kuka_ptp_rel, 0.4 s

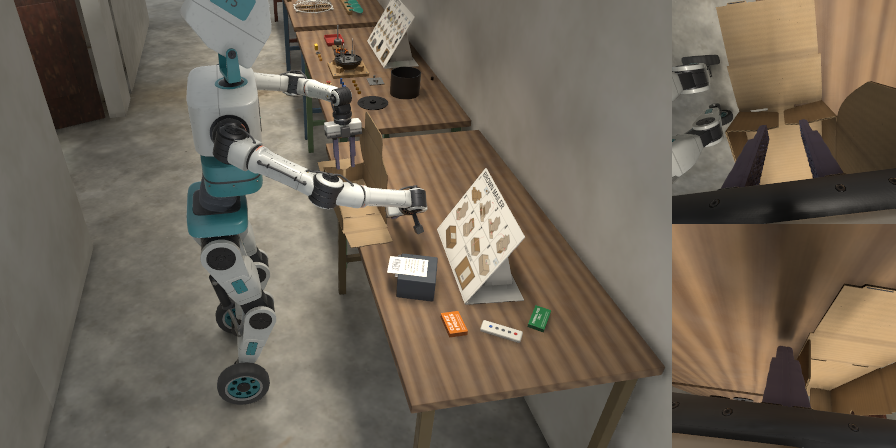R joints 73 37 -93 50 -44 69 -97, 565 -182 852, -4 71 -71, -100 -5 0, 0. L joints 66 32 -69 103 -107 94 -21, 446 94 904, 3 -13 -99, 100 6 2, 45. Torso joints 386. Base. Camera 86 -1776 2039, 14 79 -60, 98 -18 -1

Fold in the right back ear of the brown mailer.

R: PTP_REL {A1 -1.00, A2 5.89, A3 0.20, A4 9.37, A5 -0.34, A6 -3.97, A7 1.72}
L: PTP_REL {A1 0.03, A2 -0.05, A3 -0.01, A4 0.08, A5 -0.03, A6 0.06, A7 0.12}
L: GRIP(48.7)
